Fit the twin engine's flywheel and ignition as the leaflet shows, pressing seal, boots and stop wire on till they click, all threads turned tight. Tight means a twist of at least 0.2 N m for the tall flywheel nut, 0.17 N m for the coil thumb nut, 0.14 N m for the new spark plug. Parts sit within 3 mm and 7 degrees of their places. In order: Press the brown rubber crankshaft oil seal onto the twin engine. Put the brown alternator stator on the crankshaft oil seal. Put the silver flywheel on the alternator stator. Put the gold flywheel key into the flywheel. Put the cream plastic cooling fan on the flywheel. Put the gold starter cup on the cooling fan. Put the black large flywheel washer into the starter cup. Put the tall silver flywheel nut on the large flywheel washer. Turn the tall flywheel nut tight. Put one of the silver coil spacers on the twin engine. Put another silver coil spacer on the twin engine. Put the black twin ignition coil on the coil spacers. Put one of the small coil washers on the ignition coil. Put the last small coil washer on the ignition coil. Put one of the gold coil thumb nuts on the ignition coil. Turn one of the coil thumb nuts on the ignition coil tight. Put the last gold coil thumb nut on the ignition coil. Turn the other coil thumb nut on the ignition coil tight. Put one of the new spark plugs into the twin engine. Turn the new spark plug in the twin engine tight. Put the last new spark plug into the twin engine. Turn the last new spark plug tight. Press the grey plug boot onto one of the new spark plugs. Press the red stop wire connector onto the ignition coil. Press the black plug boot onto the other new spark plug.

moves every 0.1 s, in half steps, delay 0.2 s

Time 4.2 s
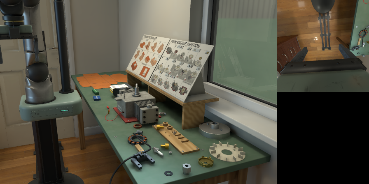C517 R391542482500600500593500536110e371478570

hold
B501500502
B503500507
B506500513
B509500520
B512500527
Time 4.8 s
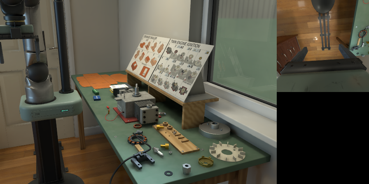C517 R393542481500600500593500537110e371478569

B515500534
B519499540
B522498546
B525497552
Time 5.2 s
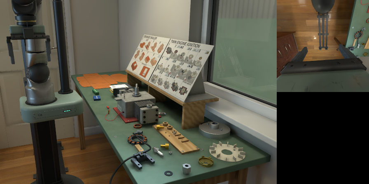C517 R405542479500600500589500545110e375478566

B528496557
B532494561
B534491565
B537489570
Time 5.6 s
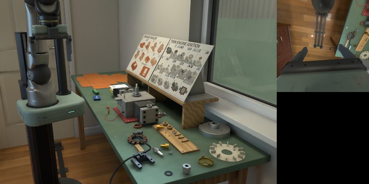C517 R427542477500600500581500559110e383478558

B539487574
B541484576
B541480579
B541476581
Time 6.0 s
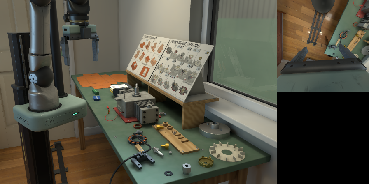C517 R454542476500600500566500575110e393478546

B542474582
B541471583
B538467583
B536466583
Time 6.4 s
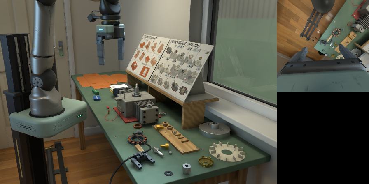C517 R480542479500600500545500589110e404478532

B534465582
B530463581
B526462579
B523463576
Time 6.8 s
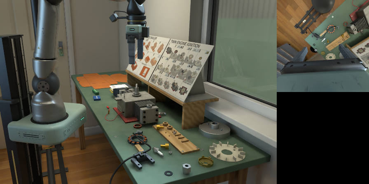C517 R501542485500600500521500598110e414478518

B520464573
B516465570
B513467566
B510470561
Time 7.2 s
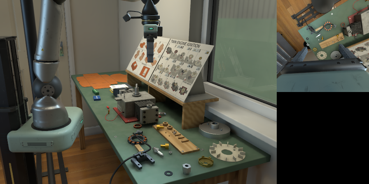C517 R512542494500600500498500600110e422478506

B508473556
B506476551
B504479546
B503482540
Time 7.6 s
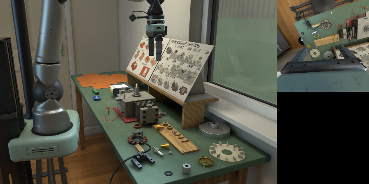C517 R517542503500600500480500598110e426478497

B501485533
B500488527
B501491520
B501494513
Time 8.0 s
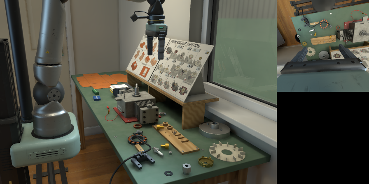C517 R517542509500600500468500595110e428478493

B500497507
hold
hold
hold
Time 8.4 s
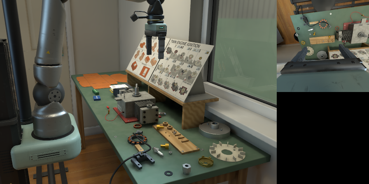C517 R517542511500600500465500594110e429478491

R498504502500500500460
R494524512500500498460
R486550522502500496460
R478576534502500496485
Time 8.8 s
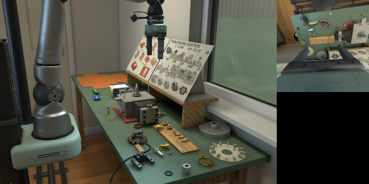C517 R517543511500600500465500594086e429478491

R472594542502500494500
R472604546502500494500
R470604546502498494500
R470604546502498492500
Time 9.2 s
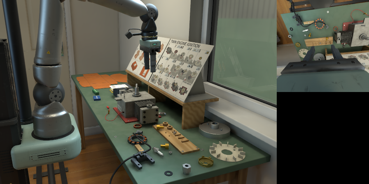C517 R512561519504600501465500594056e427478491

R470604546504500492500
R472604546504500494500
R476606548504500494500
R476606548502500492500
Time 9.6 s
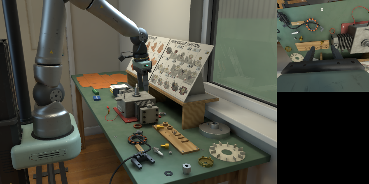C517 R505584529509600503465500594056e429479495

R480606546502500492500
R482604546504500494500
R484600540504500494500
R494582526
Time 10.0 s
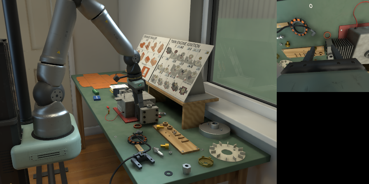C517 R500608540514599505465501594056e437482506

R502560512
R504530504
R502508502
hold
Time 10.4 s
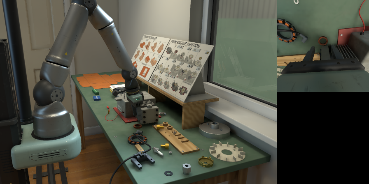C517 R499624544516599506465500594056e447489518

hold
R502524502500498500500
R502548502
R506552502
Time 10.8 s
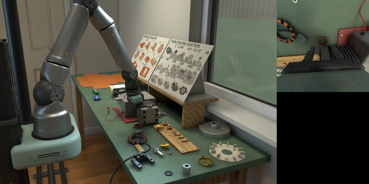C517 R500625545516598506464500593056e447490519

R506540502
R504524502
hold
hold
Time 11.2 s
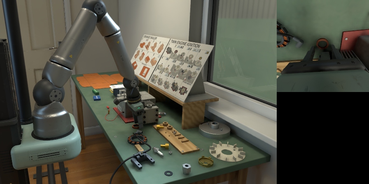C517 R501635545516599506464500593056e455495523

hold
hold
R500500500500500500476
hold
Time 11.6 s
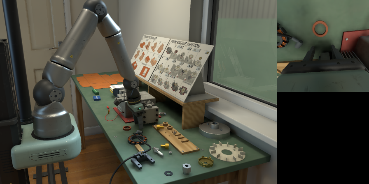C517 R501635545516598506464500593056e456496524

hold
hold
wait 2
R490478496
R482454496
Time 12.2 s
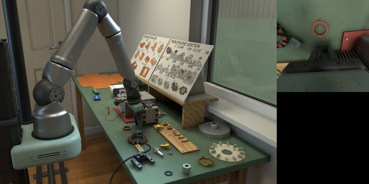C517 R501635545516598506464500593032e456496524

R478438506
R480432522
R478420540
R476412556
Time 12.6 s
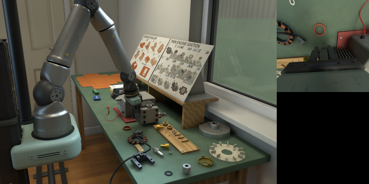C517 R497625546516598506464500593032e448491520

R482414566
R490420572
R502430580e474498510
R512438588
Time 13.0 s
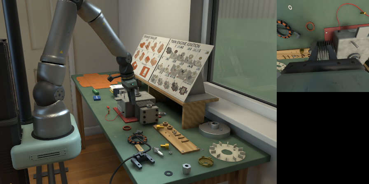C517 R493606559516598506464500593032e434484515

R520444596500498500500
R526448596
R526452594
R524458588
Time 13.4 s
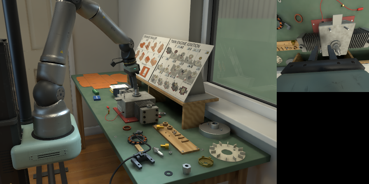C517 R495592578516598506463500593032e431485520

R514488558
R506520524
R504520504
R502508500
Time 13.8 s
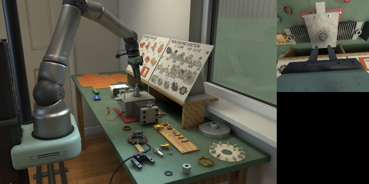C517 R499587594516599506463500593032e434491529

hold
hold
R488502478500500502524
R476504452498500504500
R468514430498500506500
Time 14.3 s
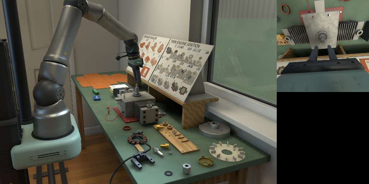C517 R500589594516598506463500593032e435491531

R468528416498500506500
R472542410496500508500
R478554410496500508500
R482560410496500508500
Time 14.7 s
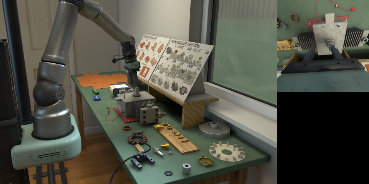C517 R494592580513599505463500593056e432486522

R482560408496500508500
R484560410496500508500
R484562412496500508500
R484562416496500508500
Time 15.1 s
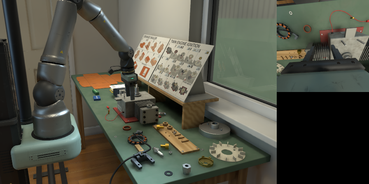C517 R489605560507600503463500593056e434485516

R486560428498500508500
R490556454
R496546482
R500526498
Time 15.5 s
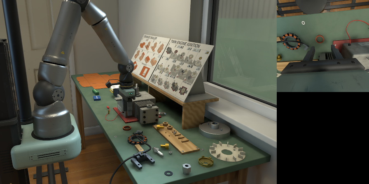C517 R486619542501600501463500593056e440486515

R500508500
hold
hold
R500524500
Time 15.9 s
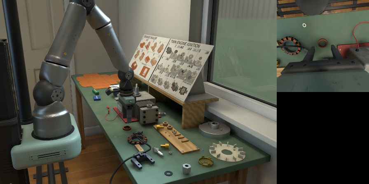C517 R486625539500600500463500593056e445488518

R500546500
R502550500
R500538500
R500520502
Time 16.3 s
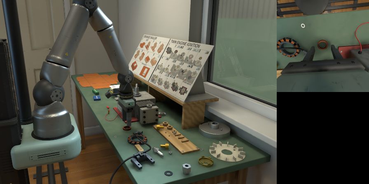C517 R486630539500600500463500593056e448491521

R500506500
R500500500
hold
hold
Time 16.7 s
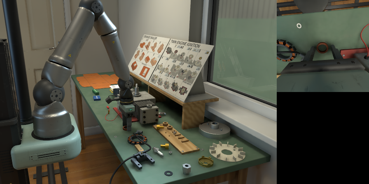C517 R486635539500600500463500593056e452494523

hold
R500500500498502500476
hold
R500500500500500500500
R500500500500498500497
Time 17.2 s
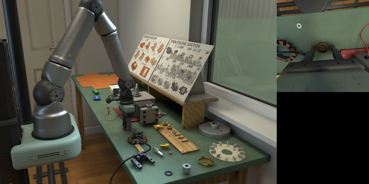C517 R486635539500600500463500593050e452494524

R500500500500500500490
hold
R500502498500500500508
hold
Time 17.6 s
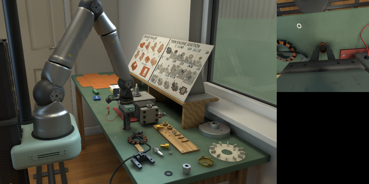C517 R485635540500600500463500593024e452494524

R500500500
hold
hold
hold
hold
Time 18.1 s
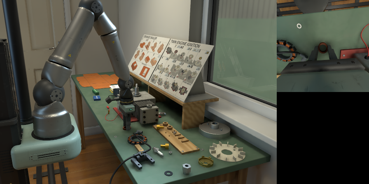C517 R486635539500600500463500593032e452494524

R500476500
R500450502
R502438518500496500500
R510436536500494500500e454478490
R516432558500492500500
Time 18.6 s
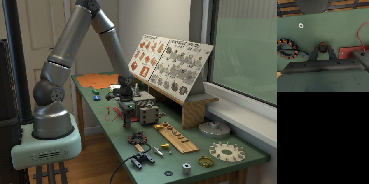C517 R485630540500600500463500593032e448491521

R518428576500490500500
R522426584500488500500
R522426586500488500500
R520428586500488500500
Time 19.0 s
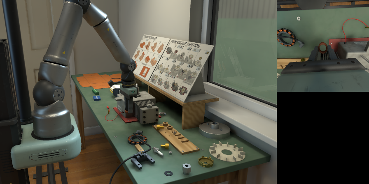C517 R488615552500600500458500591032e439487520

R520432586500488500500
R520434590500486500500
R520440594500486500500
R520444594500488500500
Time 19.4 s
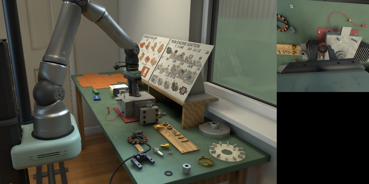C517 R493599571500600500449500586032e437488522

R518452586500490500500
R512486556
R504518524502496500500
R502520506
